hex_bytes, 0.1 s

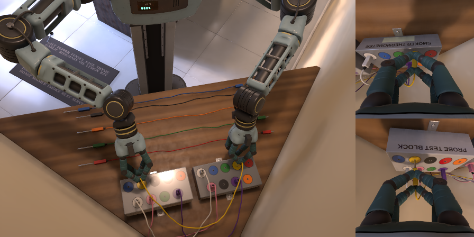R -77 764 169, 21 72 -66, 95 0 30, 0, tips 19 -5 131, 19 5 132, -19 10 131, -19 -6 131. L 242 815 243, 6 88 -46, 99 0 14, 0, tips 19 2 131, 19 -7 132, -19 -6 130, -19 5 130. Base. Camera 906, 5 91 42, 100 -5 0

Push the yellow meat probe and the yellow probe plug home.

811801812800800800FFF8008147ED8007E77E48007E17E58008227DE8007FB805800800800FFF8007F27E88008207E78008197EA8007E07E0800800800
